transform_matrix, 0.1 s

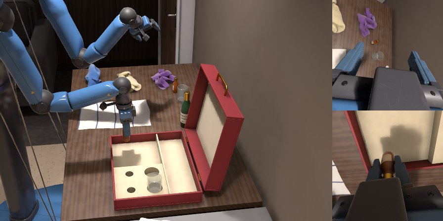R 485 -65 129, 5 2 -100, 33 -95 -1, 29. L 504 374 409, 27 74 -62, 85 11 51, 94. Base. Camera 853 -1522 1172, -11 84 -53, 99 14 1
right matrix: 0.944 0.326 0.046 0.485 0.326 -0.945 0.021 -0.065 0.051 -0.005 -0.999 0.129; gripper: 0.029
left matrix: -0.445 0.855 0.267 0.504 0.663 0.113 0.740 0.374 0.602 0.506 -0.617 0.409; gripper: 0.094
base: 0.000 0.000 0.000

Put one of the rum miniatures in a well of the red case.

right matrix: 0.971 0.234 0.048 0.497 0.234 -0.972 0.017 -0.110 0.050 -0.005 -0.999 0.129; gripper: 0.024
left matrix: -0.445 0.855 0.267 0.504 0.663 0.113 0.740 0.374 0.603 0.506 -0.617 0.409
base: 0.000 0.000 -0.001
